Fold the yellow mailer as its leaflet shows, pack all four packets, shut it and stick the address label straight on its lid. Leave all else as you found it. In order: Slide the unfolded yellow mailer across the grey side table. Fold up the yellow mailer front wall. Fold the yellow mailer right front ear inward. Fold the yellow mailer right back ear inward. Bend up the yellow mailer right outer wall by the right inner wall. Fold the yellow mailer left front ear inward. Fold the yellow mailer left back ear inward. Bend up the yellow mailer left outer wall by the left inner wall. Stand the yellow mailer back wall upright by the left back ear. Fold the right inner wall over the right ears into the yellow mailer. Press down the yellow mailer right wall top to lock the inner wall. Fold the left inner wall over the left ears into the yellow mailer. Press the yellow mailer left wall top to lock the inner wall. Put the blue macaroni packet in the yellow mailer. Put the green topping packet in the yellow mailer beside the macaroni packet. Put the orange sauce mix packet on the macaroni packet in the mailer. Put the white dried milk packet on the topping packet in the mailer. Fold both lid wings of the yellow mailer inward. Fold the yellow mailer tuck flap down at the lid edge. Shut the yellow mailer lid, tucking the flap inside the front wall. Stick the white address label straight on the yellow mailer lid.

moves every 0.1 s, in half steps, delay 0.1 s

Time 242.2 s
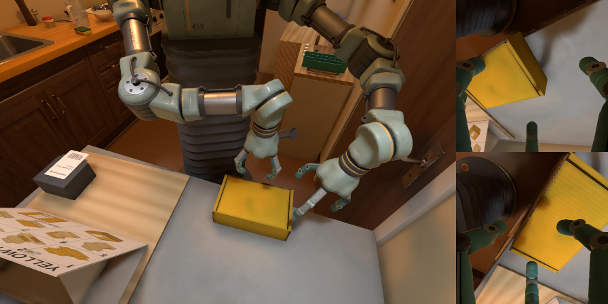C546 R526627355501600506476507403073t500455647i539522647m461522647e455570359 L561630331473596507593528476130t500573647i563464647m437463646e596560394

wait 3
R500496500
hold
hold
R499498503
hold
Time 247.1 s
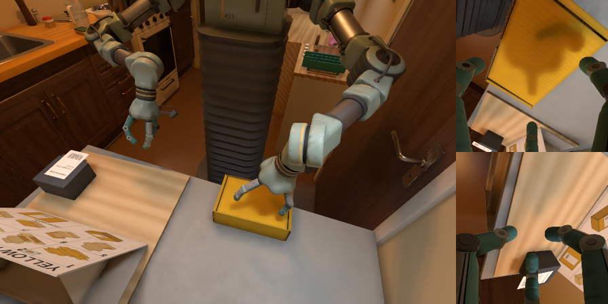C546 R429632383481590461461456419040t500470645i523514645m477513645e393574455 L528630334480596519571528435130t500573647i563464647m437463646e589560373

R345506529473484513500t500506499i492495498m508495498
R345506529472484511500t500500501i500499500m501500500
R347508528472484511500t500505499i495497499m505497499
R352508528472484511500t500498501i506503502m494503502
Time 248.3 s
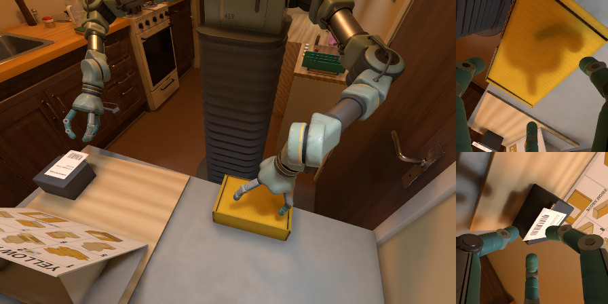C546 R375635391482570431482428432041t500472646i525514647m475514646e379560494 L528630334480596519571528435130t500573647i563464647m437463646e588560373

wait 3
R507496501
R508496499
hold
R506498500
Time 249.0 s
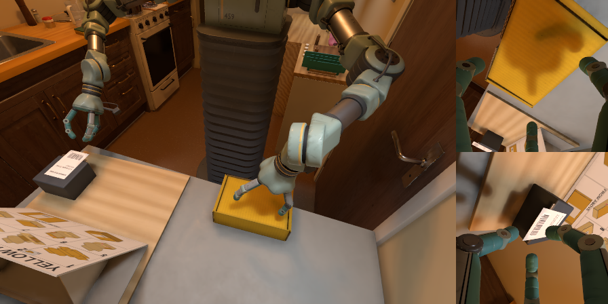C546 R375635391482570431482428433041t500472646i525514647m475514646e379560494 L528630334480596519571528435130t500573647i563464647m437463646e588560373

hold
hold
hold
R499510492
R496524480i498499499m501500500
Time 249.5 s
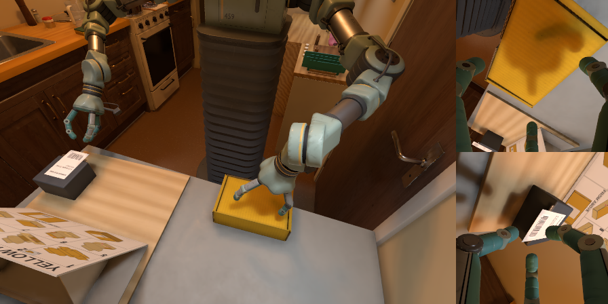C546 R376635391482570431482428433041t500472646i525514647m475514646e379560494 L528630334480596519571528435130t500573647i563464647m437463646e588560373

R493534468t500504499i494497498m505497499e509528458
R491534463t500502500i498499500m502499500
R491526463t500503499i496498499m504498499
R491516463t500501501i500500501m501500501
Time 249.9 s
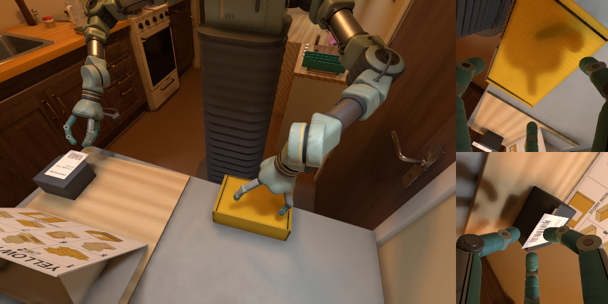C546 R375639387482570431482428433035t500474646i521512646m478513646e380564490 L528630334480596519571528435130t500573647i563464647m437463646e588560373

R492510464t500502500i497498499m503498499
R492504464t500507498i492495497m509495497
R496500474t500501500i498499500m502499500
Rt500499501i503502502m497502502
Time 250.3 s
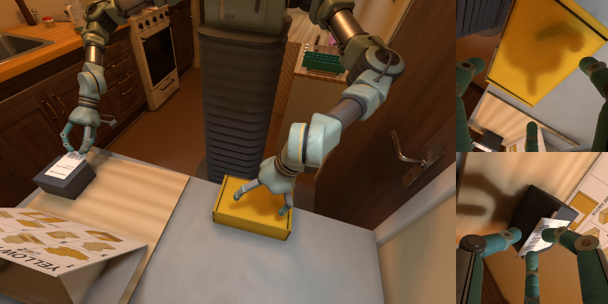C546 R373642381482570431482428433027t500477646i518511645m482511645e381566484 L528630334480596519571528435130t500573647i563464647m437463646e589560373

Ri505503502m495503502
Rt500503501i498499501m502499501
Rt500505500
Rt500505500
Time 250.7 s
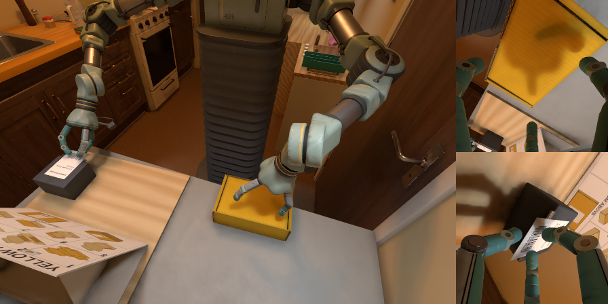C546 R373642379482570431482428433030t500477647i520511647m480512647e381567482 L528630334480596519571528435130t500573647i563464647m437463646e589560373

Rt500505500i495497500m505497500
Rt500505500m505497500
Rt500505500i495497500m505497500
Rt500505500i495497500m505497500
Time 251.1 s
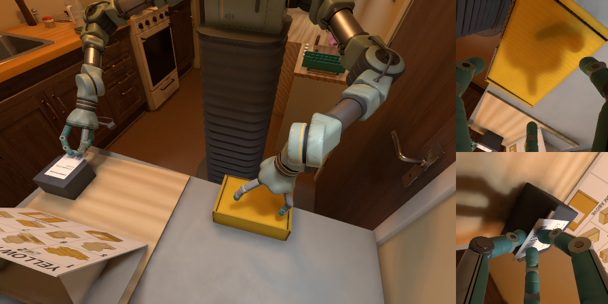C546 R373642379482570431482428433018t500483647i515509647m485509647e381567482 L528630334480596519571528435130t500573647i563464647m437463646e589560373

Rt500506499i495497499m501499499
Rt500502499i494496499
hold
Ri495495499
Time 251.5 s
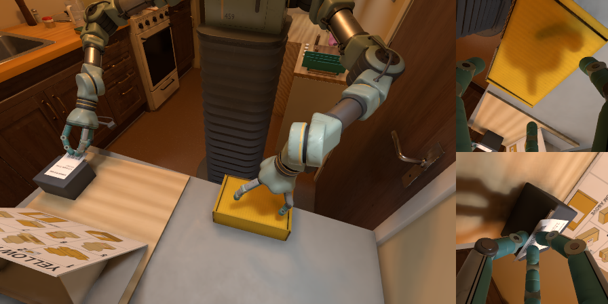C546 R373642380482570431482428433011t500487647i510508647m488508647e381567483 L528630334480596519571528435130t500573647i563464647m437463646e588560373

Ri495495499
Rt500507497i493494495m506496497
R501500502500500500500t500517491i482488486m517490489
Rt500524486i472482476m526485481
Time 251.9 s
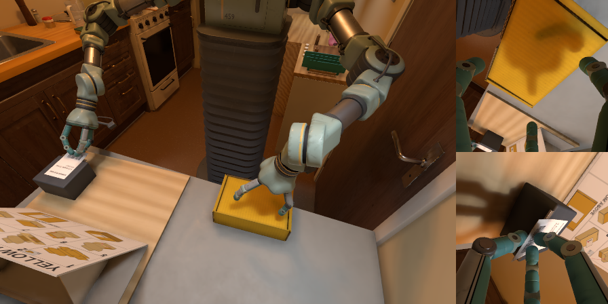C546 R373642379482569430482428433009t500485647i508507648m489507646e381567483 L528630334480596519571528435130t500573647i563464647m437463646e588560373

Rt500523486i474481477m524484480
Ri476482478
Ri476482478
hold
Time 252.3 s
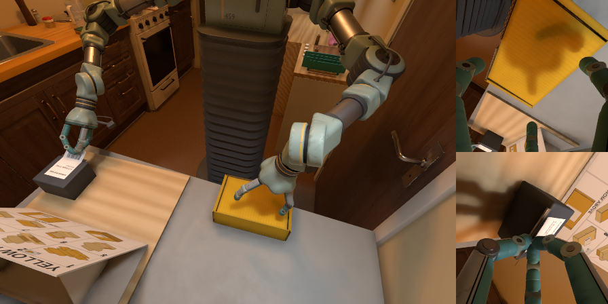C546 R373641379482569430482427434000t500492644i503506645m493506644e381566483 L528630334480596519571528435130t500573647i563464647m437463646e588560373

hold
R501496502
R498484496
R500470494
R499460492
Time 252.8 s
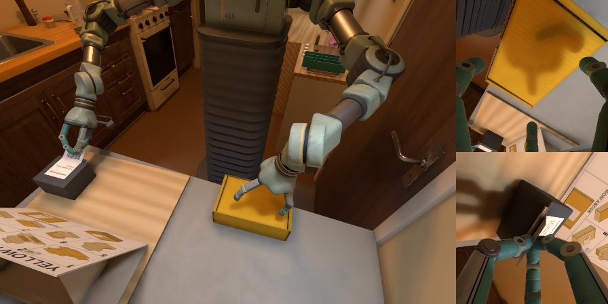C546 R373640378482569430482427433000t500494644i503505645m493505644e381566482 L528630334480596519571528435130t500573647i563464647m437463646e588560373

R499446492
R499436492t500512493i482487485m517490488 Lt500495500i497502500m504502500
R499432492i482487486 L509496501497506499500t500494501i493504502m507504502
R501426493t500511494i483488487m516491490 L514498497497514497500t500497500i497502500m503502500
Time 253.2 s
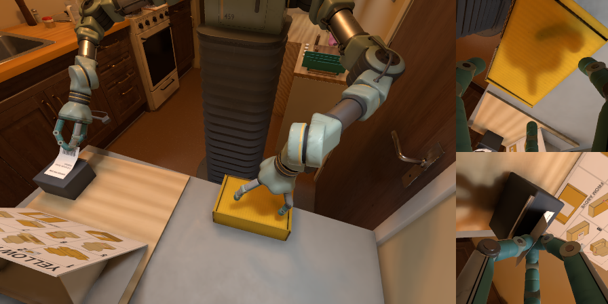C546 R372633377482569430482428433000t500493644i504504645m493504643e380562482 L528630334480596519571528435126t500571647i561464647m439465646e589560373

R500422494m516491489 L519500492497520497500t500498500i497502500m504502500
R502416495 L518500491497524497500t500494499i495503499
R509414496 L518500491496524495500t500491500i497502500m503502500
R522416495 L518500491494524496500t500491500i494503500m507504500
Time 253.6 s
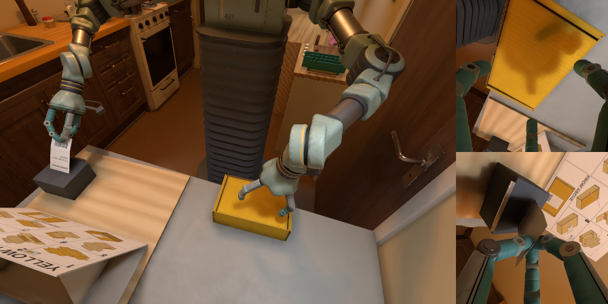C546 R372621375482570431482428433000t500493644i504504645m493504644e378557483 L530630333483597519565525428114t500565647i556468647m444467647e588559373

R554440489e497482488 L520500492494524496500t500492500i496502500m508505500
R586466482498500501500e504502468 L520500492494524496500t500494500i493504500
R617488474 L520500492494524496500t500495500i492505500m504502500
R636498468 L520500490495524498500t500495500m507504500
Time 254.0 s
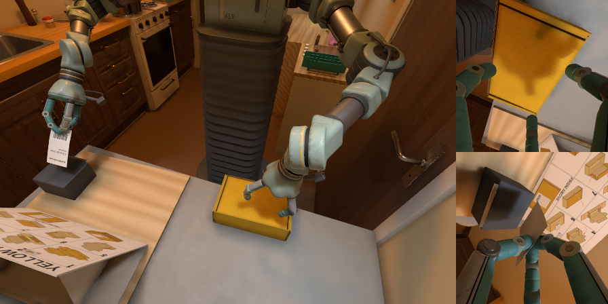C546 R379613374482570430482428433000t500493644i504504645m493504644e377553483 L533630331488598518556522420097t500555647i550471647m451472647e587557372

R645502464498500501500 L522500491495524498500t500494500m504502500
R650504465496500502500 L522500491495526498500t500494500i493504500m506504500
R651504467 L520500492494526496500t500494500i492505500
R651504467 L520500492494524496500t500493500m507504500
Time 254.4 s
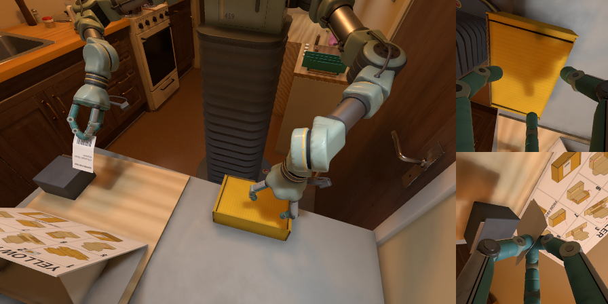C546 R400614368482569430482427433000t500493644i504504645m493504644e380559474 L536631329491598517545519413082t500548647i542476647m457475647e586556372

R651504467e551556403 L519500492494524496500t500498500i498501500m503501500
R651504467498498501500e559554400 L520500492493524499500t500492499i491505498m511506498
R651504467e568554397 L520500492493524499500t500496500i497502500m503502500
R651504467496498502500e577554397 L520500492493524499500t500489500i493504500m508505500
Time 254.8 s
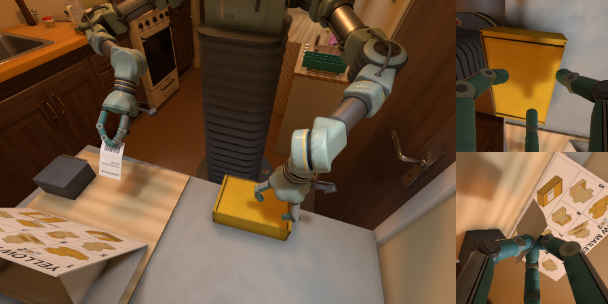C546 R422615363482568429483427434000t500493644i504504645m493504644e387568461 L538631328495599515534516407065t500541646i535480646m465479646e586555372

R651504467 L519500492493524499500t500493500
R649504467 L519500492493524499500t500493498i490506497m510506497
R649504467 L519498492493524499500t500497500i498501500m502501500
R649506467497500499500e612548409 L519500492495524498500t500492501i493504501m507504501
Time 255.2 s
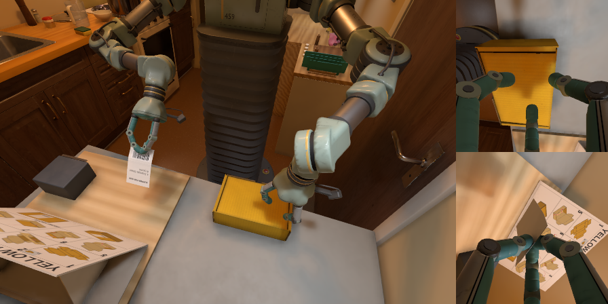C546 R445616358482567428484426435000t500493644i504504645m493504644e399576446 L541632326497599512522512403048t500532646i527484645m472484645e587555372

R649506467e618542413 L519500492495524498500t500490501i492504502m508504502
R649506467496500502500e623536420 L519500492493524499500t500488500i490505500m510506500
R649504467e629532424 L519500492494524500500t500494500i490506500m511506500
R649504467e634528430 L519498494494526500500t500495500i495503500m505503500
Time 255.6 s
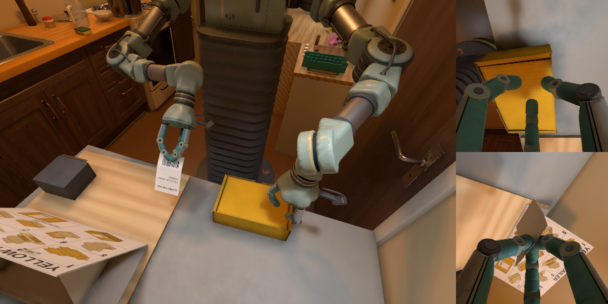C546 R464617353482567428483425436000t500493644i504504645m493504644e416583433 L544632324499600509512509401031t500522647i521488647m479488647e588554372

R649504469498500501500e636522436 L519500494494526500500t500496500i496503500m505503500
R649504467497500499500e637514444 L519500492494524500500t500494498i494503497m505503497
R647504468e639506450 L519500492494524500500t500498500i498501500m502501500
R645504469497500499500e637498455 L517498493494524500500
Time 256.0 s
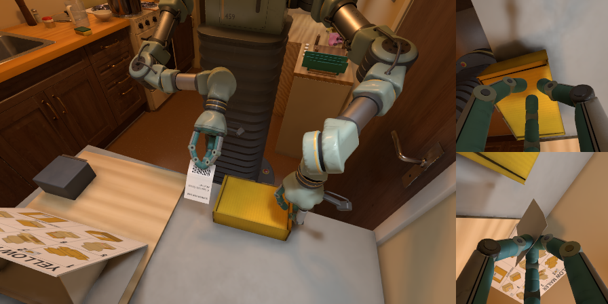C546 R487619348481566427484425436000t500493644i504504645m493504644e436588424 L547633323500600506498506400016t500516646i514492646m486492646e590554372

R638504472e633490461 L517498493494524500500
R628504474498498501500e625484466 L517498493494524500500
R614502477e612480473 L517498493492524501500
R598500480498498501500e599478479 L517498493492524501500
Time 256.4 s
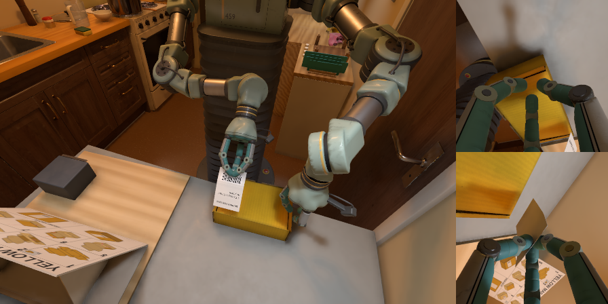C546 R510620342481565426484424437000t500493644i504504645m493504644e456587418 L550633321500600503485503401016t500516647i514492647m486492647e592553372

R568500487e570482486
R539498495497500499500 L506498500
hold
hold
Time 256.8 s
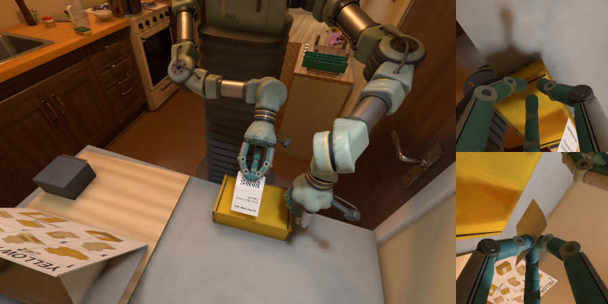C546 R521620340481564426484424437000t500493644i504504645m493504644e469585416 L552633320500600500476500403016t500516647i514492647m486492647e594553373

R499496503
hold
hold
hold
R497496503
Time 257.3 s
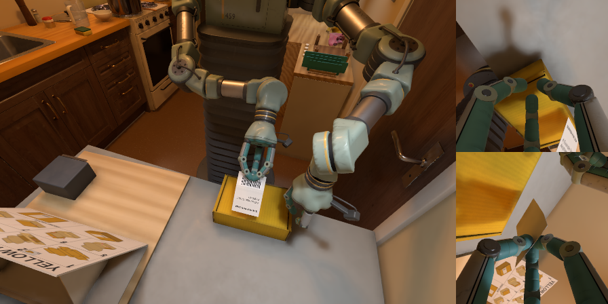C546 R521620340481564426484423438000t500493644i504504645m493504644e469585416 L552633320500600500476500403016t500516647i514492647m486492647e594553373

R495496504 L502496504
hold
hold
hold
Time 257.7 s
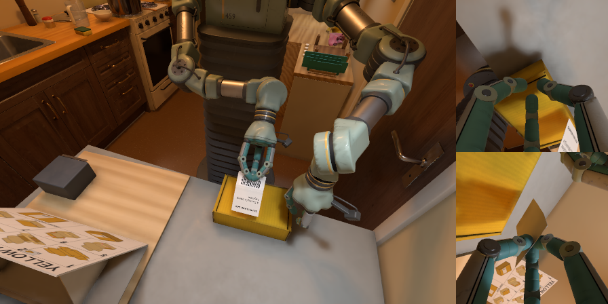C546 R521620340481564426484423438000t500493644i504504645m493504644e469585416 L552633320500600500476500403016t500516647i514492647m486492647e595553373

hold
R499510509501498502500
R502522514
R503534518502496504500
R503536518502496504500
R503536514
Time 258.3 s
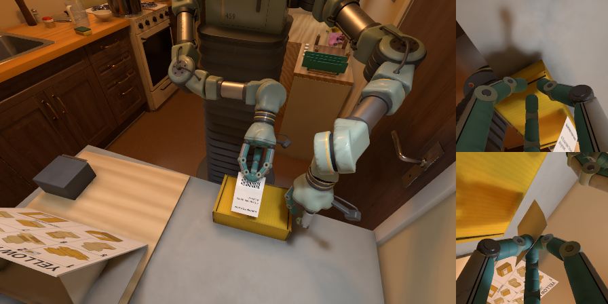C546 R521623341481564426485423437000t500493644i504504645m493504644e469586416 L552633320500600500476500403016t500516647i514492647m486492647e595553373

R503532512
R503534518
R504536526e504514509 L495498504
R507540532e505516511 L477496507
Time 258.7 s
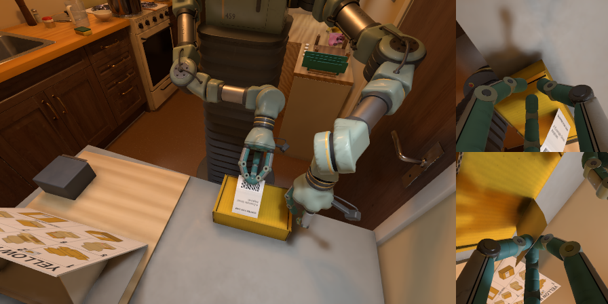C546 R522628343482565426487424437000t500493644i504504645m493504644e469588418 L552633320500600500476500403016t500516647i514492647m486492647e595553373

R507542534 L455496512
R507546532 L438496517
R505548528 L428496519
R503550523 L426496520
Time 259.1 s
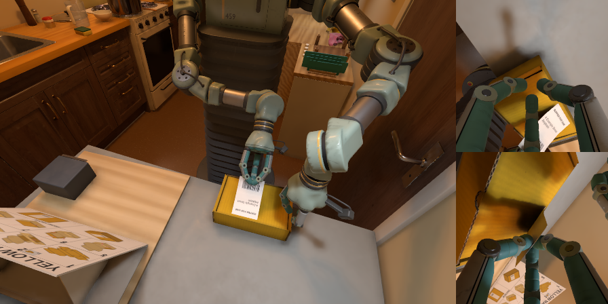C546 R523635347482565426487424437000t500493644i504504645m493504644e470592420 L548633321500600500476500403016t500516647i514492647m486492647e592553372

R503546518 L430496518
R501532513 L448496515
R502518510
R500506506 L487496505
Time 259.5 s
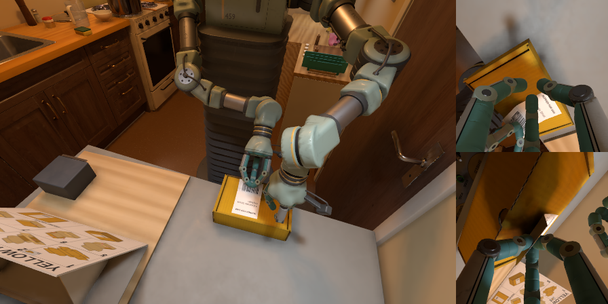C546 R523643350481565426487424437000t500493644i504504645m493504644e471595423 L537633323500600500476500403016t500516647i514492647m486492647e585554371

hold
hold
hold
hold
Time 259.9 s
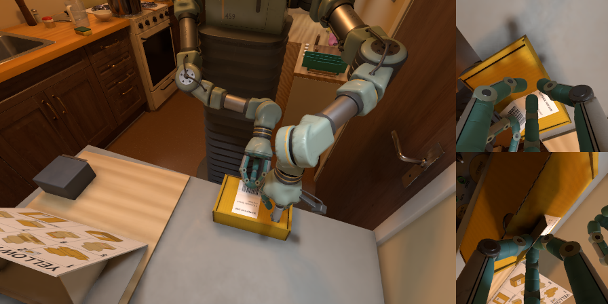C546 R524644350482565426487424437000t500493644i504504645m493504644e471595423 L536633323500600500476500403016t500516647i514492647m486492647e584554371

L476504516
L453510528
L430518541
L423520544
L425522544
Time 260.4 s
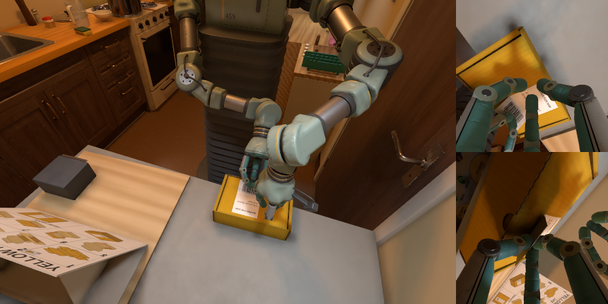C546 R524644350482565426487424437000t500493644i504504645m493504644e471595423 L531635325500600500476500403016t500516647i514492647m486492647e582555371

L434524540
L451530533
L470536523
L485536515
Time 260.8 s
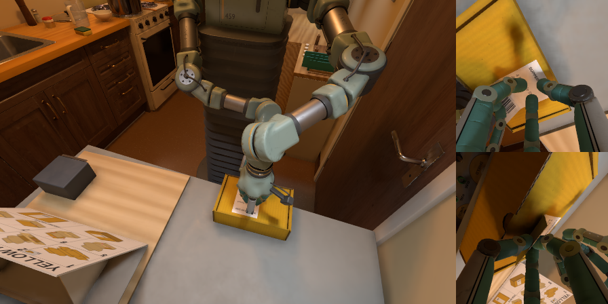C546 R524644350482565426487424437000t500493644i504504645m493504644e471595423 L521639331500600500476500403016t500516647i514492647m486492647e575558371

L495530509
L498524505
L500520504
L499514503
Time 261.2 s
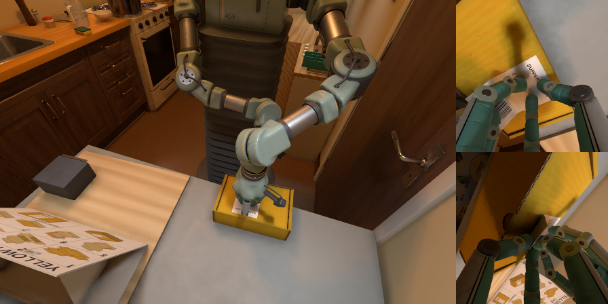C546 R524644350482565426487424437000t500493644i504504645m493504644e471595423 L519644333500600500476500403016t500516647i514492647m486492647e573561372

hold
Rt500513492i482487485m517490488
Rt500515490i479486482m520489485
Rt500517488i477484479m522487482
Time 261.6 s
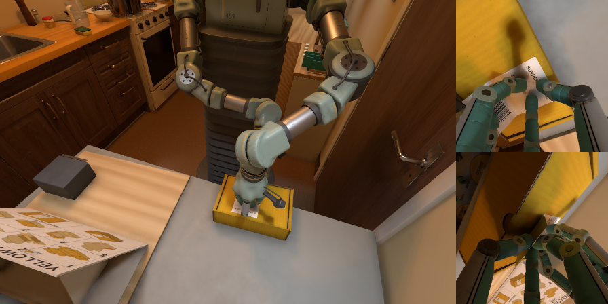C546 R524644350482565426487424437000t500493644i504504645m493504644e471595423 L519645332500600499476499403015t500515646i514492647m486492647e572562372

Rt500518488i476484478m523487481 Li500501500
Rt500514492i481487485m518490487 Lt500502501
Rt500505498i493495496m506496497 Lm500501500
Rt500499500i501500500m499500500
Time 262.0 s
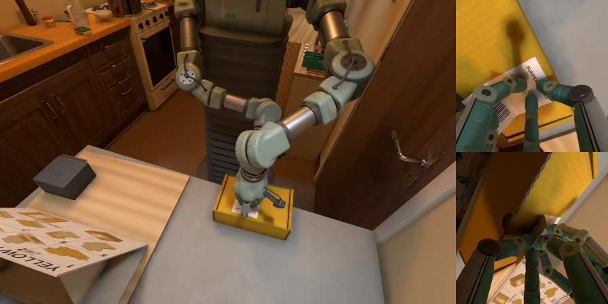C546 R524644350482565426487424437000t500493644i504504645m493504644e471595423 L519645332500600499476499403015t500515646i514492647m487491647e572562372

Rt500498500i502501500m498501500
R499496503t500497499i502501499
hold
Rm501500500 Lt500503501m499502499
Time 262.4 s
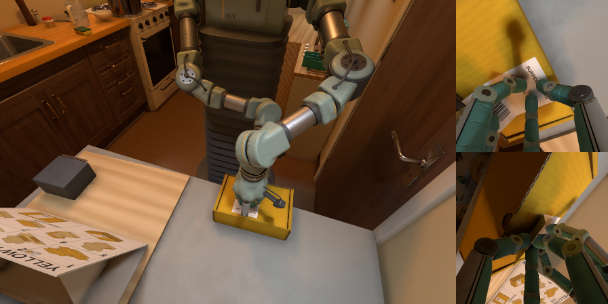C546 R524644350482565426487424437003t500489645i506505645m491505644e471595423 L519645332500600499476499403015t500515646i514492647m487492647e572562372

hold
Rt500497500i505503500m497502500
Rt500495501i507504501m495503501 Li501501500m500499501
Rt500493502i508503502m494503502 Lt500504502
